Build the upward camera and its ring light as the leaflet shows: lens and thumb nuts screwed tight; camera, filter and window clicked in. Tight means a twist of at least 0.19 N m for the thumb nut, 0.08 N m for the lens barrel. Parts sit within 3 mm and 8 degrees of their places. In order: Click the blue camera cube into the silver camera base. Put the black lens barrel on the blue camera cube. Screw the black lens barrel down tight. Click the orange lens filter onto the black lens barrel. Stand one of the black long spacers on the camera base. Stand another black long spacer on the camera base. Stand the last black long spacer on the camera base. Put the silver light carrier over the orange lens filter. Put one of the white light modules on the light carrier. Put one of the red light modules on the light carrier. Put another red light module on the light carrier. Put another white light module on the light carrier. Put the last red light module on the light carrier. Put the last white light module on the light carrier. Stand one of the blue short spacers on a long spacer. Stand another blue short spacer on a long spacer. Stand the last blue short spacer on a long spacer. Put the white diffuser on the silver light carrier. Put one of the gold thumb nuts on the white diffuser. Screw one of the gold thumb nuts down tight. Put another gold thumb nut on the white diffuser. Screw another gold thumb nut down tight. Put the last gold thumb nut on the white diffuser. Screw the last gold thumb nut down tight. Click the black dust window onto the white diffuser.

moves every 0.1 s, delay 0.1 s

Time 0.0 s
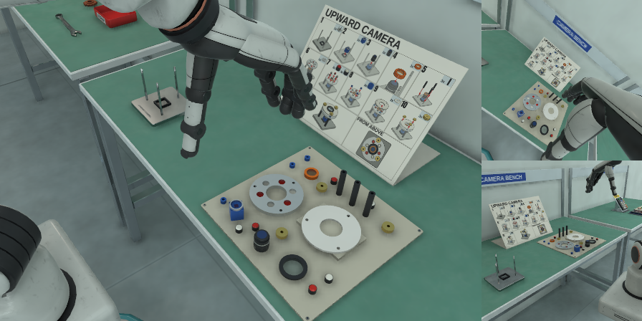C542 R495591368500600500576500565136t521485675i530648677m506649678r482650673l460647646e376555352

hold
R500498500
R500492500e500492500
R500484500e500483500
R500478500e500479500
R500474500e501479500
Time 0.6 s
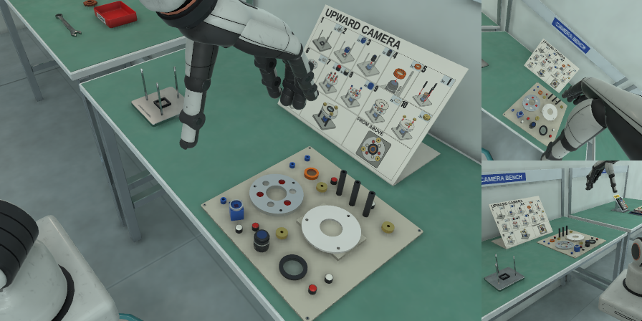C542 R495584368500600500576500565136t521485675i530648677m506649678r482650673l460647646e376549352

R500474500e501479500
R500478500e500479500
R500480499e500479500
R500480499e500480500
R500479500e500480500
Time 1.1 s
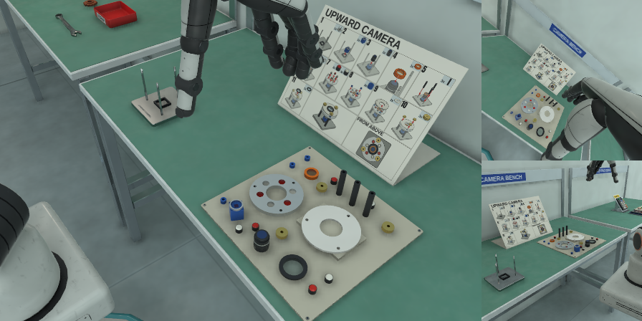C542 R495572367500600500576500565136t521485675i530648677m506649678r482650673l460647646e377538352

R500480500e500480500
R500483500e499480500
R500487500e498481500
hold
hold
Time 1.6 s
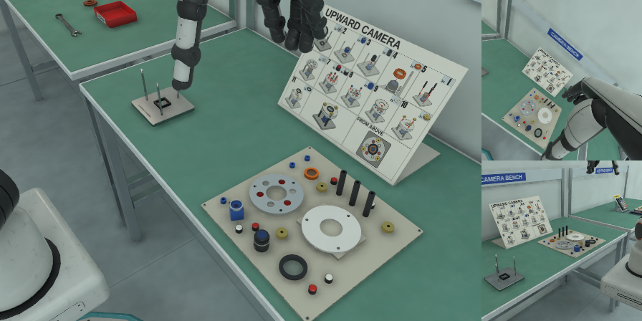C542 R495564368500600500576500565136t521485675i530648677m506649678r482650673l460647646e376528352

hold
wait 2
R500499500
Ri498500500m500491500r500498500
Ri496500500m500463493r500472500l501489505
Ri494500500m501429466r501427480l505450508
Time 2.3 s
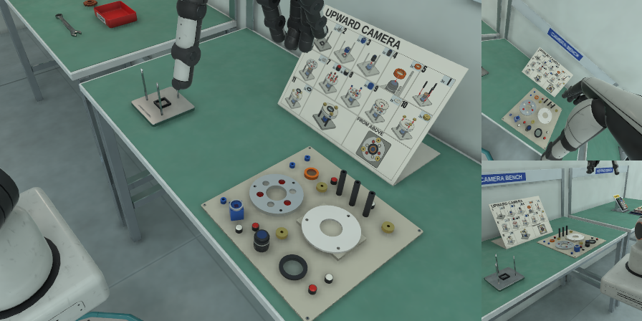C542 R496564368500600500576500565136t521485675i529648677m506641678r482647673l460646646e376528352

Ri494500499m503430436r503416438l510416479
Rm503461446r503449428l509428439
Rm502489473r502485455l508470440
Rm500497490r501499488l500498466
Rm500499493r501500497l500501492
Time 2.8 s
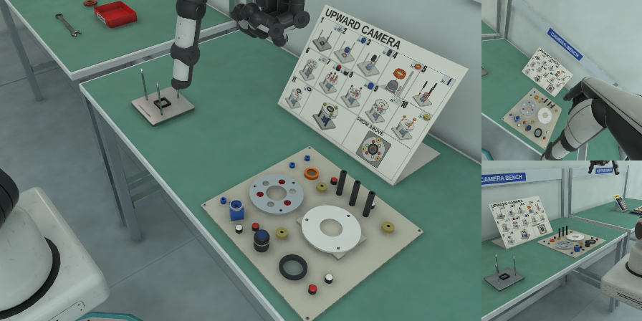C542 R495564368500600500576500564097t521484675i522643678m509562612r486556600l470555593e376528352

R500499500t500502501i499500500r500501494l500500495
R500493500t500508501i500494500
R500487500t500512501i500491500
R500492503498503503500t500513501i500490499
R501502506495507507500i500490500
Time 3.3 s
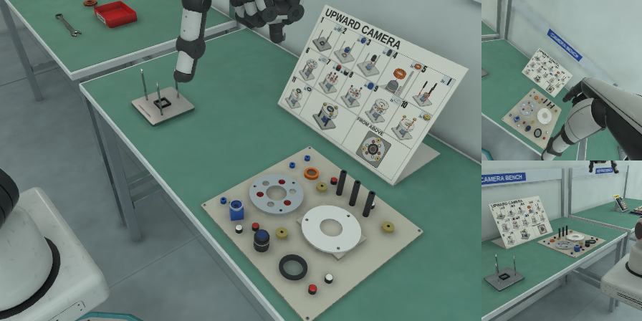C542 R495561368499600500577500564083t521494677i522634678m509562606r486557594l470555585e378528351

R503516510493511510500i500489500
R504528512491514512500t500503498i500488500
R504540515489517515500t500509500i500489500
R504549518486520517500t500511500i500489500
R503553520483519512500t500512500i500488500
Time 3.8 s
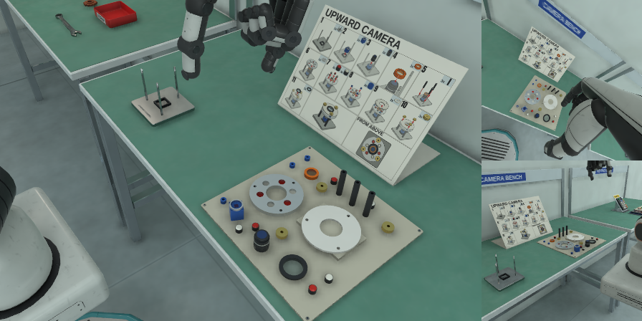C542 R495575373474596487587529539061t522506677i522615678m509562606r486557594l470555585e390526348

R502552520482516505500t500510500i500488500
R500552520481515500500t500510500i500494500
R499552520480513497500t500510500i500494500
R498552521482509493500t500511500
R497553520484506489500t500511500
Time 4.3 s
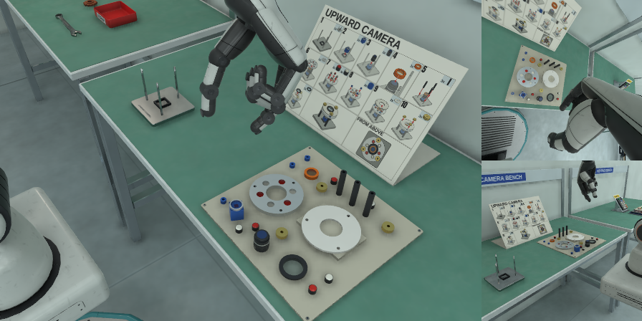C542 R496604383461585465591541498036t522524677i522602678m509561605r486557594l470555585e403526353

R496552519486502485500t500504499i500494499m500500499l500500499
R495552519489499483500t501514497i502483496m500500496r500501497l501501497
R494553519492496482500t499500500i499500500m500500501r500501500l501500500
R494553517495493481500t500509499i500496499m500500499r500500499l500500499
R494553516500490482500t499496501i498509501m500501502r500500502l500500501
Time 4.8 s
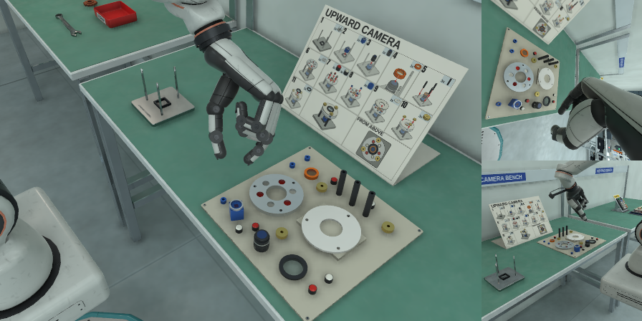C542 R496633392486582445599511491020t522535676i522593677m509561604r486557593l470556584e408527361

R494553515504486483500i499506501r500500501l500500501
R494549512505485485500
R493546510506487487500m500500501
R495538506505492492500
R498526501
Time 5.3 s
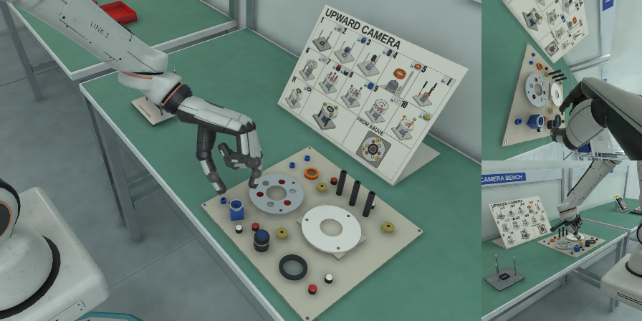C542 R495660400522584450597482514026t521533676i522599678m509562605r486557594l470556585e412530371

R500512499
R500504498
hold
hold
hold
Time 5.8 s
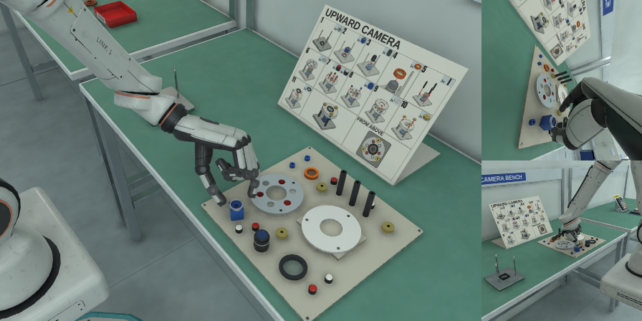C542 R495665400523584451597481514026t521533676i522599678m509562606r486557594l470556585e414531374

hold
R500499498
R500498498
hold
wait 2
R499509498500499500500
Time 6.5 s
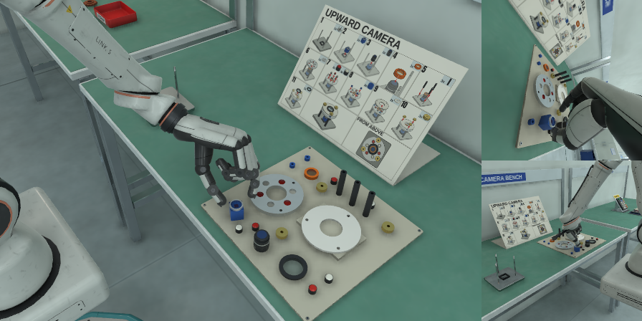C542 R495664400523584452597481514026t521533676i522599678m509562606r486557594l470556585e414530373

R498518496500499499500
R498518497
R499513499
R500507499
hold
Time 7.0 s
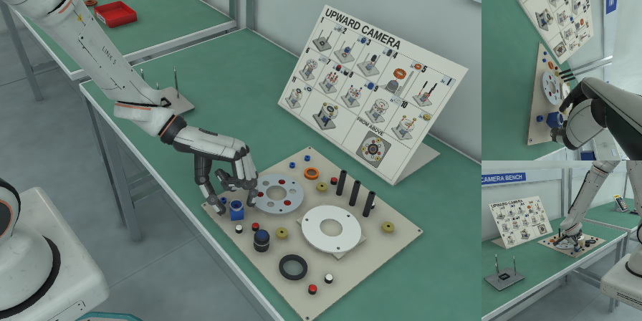C542 R494672399524584451597480515026t521533676i522599678m509562606r486557594l470556585e417533379

hold
hold
Rt500505500i500495500
hold
Rt500504500i500494500
Rt500503500i500494500
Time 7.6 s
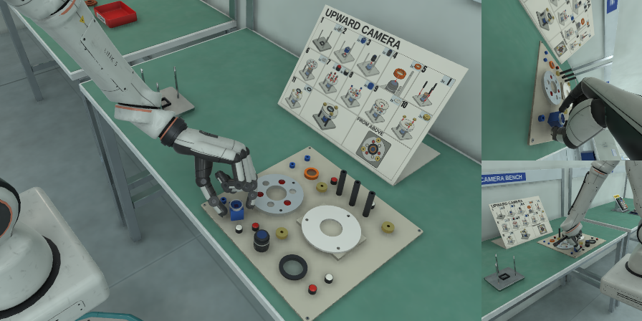C542 R495672399524584452597480515020t521537676i522595678m509562606r486557594l470556585e417533379

Rt500503501i500494500
Rt500503501i500494500
Rt500505500i500494500
Rt500502499i500498499
Rt501513496i502487496m500500498r500500498l501500498
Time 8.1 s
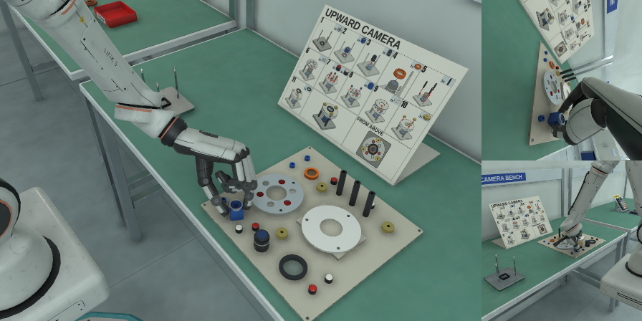C542 R495672399524584452597480515013t521541677i522588679m509562606r486557594l470556585e417533379

Rt502525492i504476491m500499495r500500496l501500496
Rt503534489i505469488r500500496
Rm500500495r500500496l501501496
Rt503532489m500500495r500500496l501501496
Rm500500496r500500496
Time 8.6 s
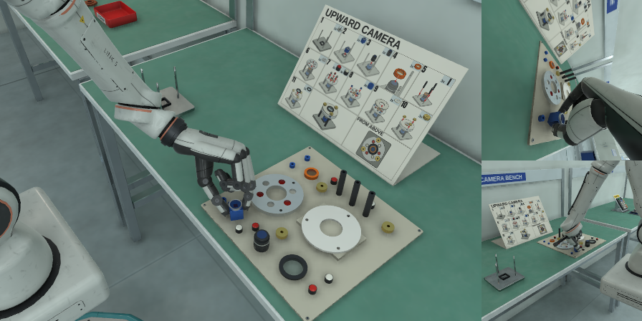C542 R494672399524584452597480515010t521543677i522586678m509562599r486557588l470556579e417533379

Rm500500496r500501496l500501497
Rm500500496r500501496l500501497
Rm500500496r499501496l500501497
R500497499m500500496r499501497l500501497
R500492499
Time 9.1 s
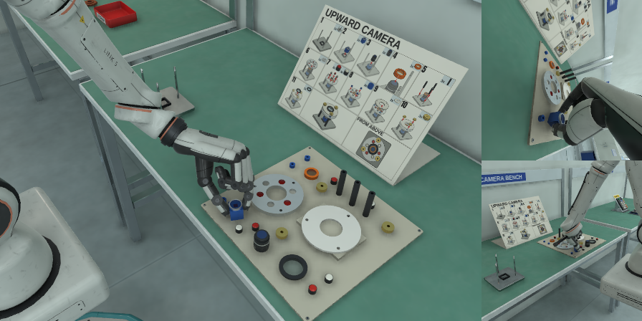C542 R494672399524584452597480515010t522543676i522587678m509562593r486558582l470558574e417533378

R498485503m500501497r500502498l500501498
R494479509
R489480518500498500500
R484484528499496500500m500501499r499502499
R480487536499495501500
